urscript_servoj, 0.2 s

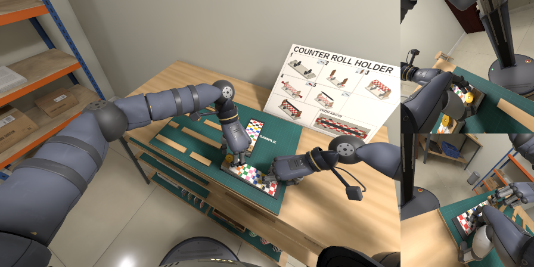R joints 93 87 -122 125 111 -44 -67, 323 -274 24, 0 2 -100, 8 100 2, 34, tips 15 13 110, 15 80 110, 7 43 74, -10 40 66, -21 39 60. L joints 78 -1 -90 69 115 -83 -86, 411 -121 70, 0 1 -100, 89 45 1, 36, tips 16 -21 124, 24 -73 125, 7 -72 125, -10 -41 61, -22 -40 56. Torso joints 714. Base. Head -3 51. Camera 125 -3 560, 63 -4 -78, -6 -100 0
servoj([1.6270, 1.5198, -2.1281, 2.1732, 1.9398, -0.7703, -1.1697]) # right
rq_move(165) # right
set_thumb([0.015, 0.013, 0.110]) # right
set_index([0.015, 0.080, 0.110]) # right
set_middle([0.007, 0.043, 0.074]) # right
set_ring([-0.010, 0.040, 0.066]) # right
set_little([-0.021, 0.039, 0.060]) # right
servoj([1.3664, -0.0260, -1.5639, 1.2107, 2.0147, -1.4460, -1.4933]) # left
rq_move(159) # left
set_thumb([0.016, -0.021, 0.124]) # left
set_index([0.024, -0.073, 0.125]) # left
set_middle([0.007, -0.072, 0.125]) # left
set_ring([-0.010, -0.041, 0.061]) # left
set_little([-0.022, -0.040, 0.056]) # left
set_torso([0.714])
set_base([0.000, 0.000, 0.0000])
set_head([-0.0586, 0.8912])

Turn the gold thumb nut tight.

servoj([1.6227, 1.5107, -2.1346, 2.1696, 1.9167, -0.7664, -1.1536]) # right
rq_move(161) # right
set_index([0.015, 0.083, 0.113]) # right
servoj([1.3749, 0.1305, -1.5905, 1.4525, 1.9233, -1.1244, -1.0240]) # left
rq_move(158) # left
set_index([0.023, -0.073, 0.125]) # left
set_middle([0.007, -0.073, 0.125]) # left
set_ring([-0.010, -0.041, 0.063]) # left
set_little([-0.021, -0.039, 0.059]) # left
set_torso([0.713])
set_base([0.000, 0.000, 0.0001])
